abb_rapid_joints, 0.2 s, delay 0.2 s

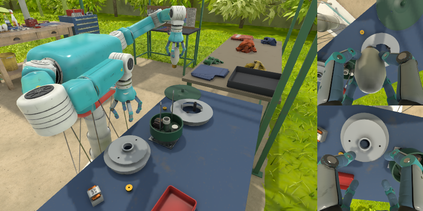R joints 83 60 -64 132 99 -92 48, 325 -177 256, 2 0 -100, 73 68 1, 71, tips 0 -42 123, 42 0 123, 0 42 123, -42 0 123. L joints 98 79 -70 110 -67 99 143, 401 299 373, 0 0 -100, 4 100 0, 45, tips 0 29 122, 29 0 122, 0 -29 122, -29 0 122. Torso joints 445. Base. Camera 629 -704 679, -26 80 -54, 95 31 1
T_ROB_R: MoveAbsJ [83.2,59.6,-63.7,132.2,98.7,-92.0,47.7], vmax, fine, tool0;
T_ROB_R: g_MoveTo 70.8;
T_ROB_R: Set_thumb [0.0,-42.2,123.2];
T_ROB_R: Set_index [42.2,0.0,123.2];
T_ROB_R: Set_middle [0.0,42.0,122.8];
T_ROB_R: Set_ring [-42.1,0.0,122.6];
T_ROB_L: MoveAbsJ [98.0,78.7,-70.0,110.2,-66.6,99.3,142.8], vmax, fine, tool0;
T_ROB_L: g_MoveTo 44.6;
T_ROB_L: Set_thumb [0.0,28.8,122.1];
T_ROB_L: Set_index [29.5,0.0,122.5];
T_ROB_L: Set_middle [0.0,-29.2,122.1];
T_ROB_L: Set_ring [-28.7,0.0,122.2];
Set_torso [445.0];
Set_base [0.0,0.0,0.0];

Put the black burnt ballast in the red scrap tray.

T_ROB_R: MoveAbsJ [91.1,44.8,-62.8,117.4,101.4,-96.6,32.1], vmax, fine, tool0;
T_ROB_R: g_MoveTo 71.2;
T_ROB_R: Set_thumb [0.0,-41.8,122.4];
T_ROB_R: Set_index [42.3,0.0,122.7];
T_ROB_R: Set_middle [0.0,43.0,122.8];
T_ROB_R: Set_ring [-42.4,0.0,122.7];
T_ROB_L: g_MoveTo 29.7;
T_ROB_L: Set_thumb [1.0,-0.2,107.0];
T_ROB_L: Set_index [-14.5,-1.0,91.5];
T_ROB_L: Set_middle [7.0,13.8,91.1];
T_ROB_L: Set_ring [6.3,-2.0,101.2];
